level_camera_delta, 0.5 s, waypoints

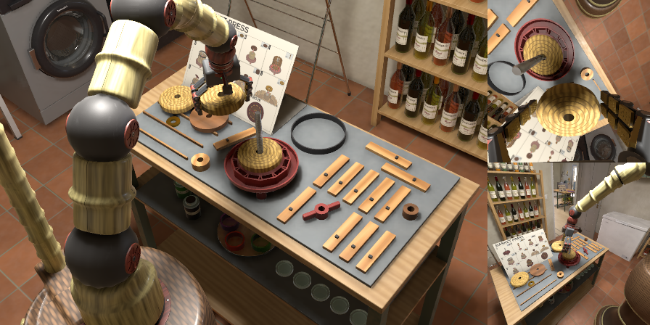R -134 1055 1293, -7 97 25, -97 -1 -25, 127. Base. Camera 1315, -5 71 71, 100 7 0

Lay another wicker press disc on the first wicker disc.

R598464434500492499491
